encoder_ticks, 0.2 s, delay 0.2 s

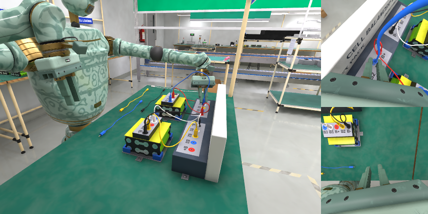R joints 133 84 -100 132 144 -121 79, 370 -348 249, 15 3 -99, 19 -98 0, 21. L joints 92 18 -80 41 130 -77 -32, 706 105 123, 19 -56 -81, -94 -34 1, 13. Torso joints 267. Base. Camera 752 -695 431, -29 86 -41, 95 32 1
3564,3002,916,3552,3685,675,2951,21,3095,2247,1132,2519,3524,1174,1683,13,267,0,0,2048

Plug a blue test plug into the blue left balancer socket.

3564,3002,916,3552,3685,675,2952,21,3089,2247,1133,2519,3519,1180,1678,0,267,0,0,2048
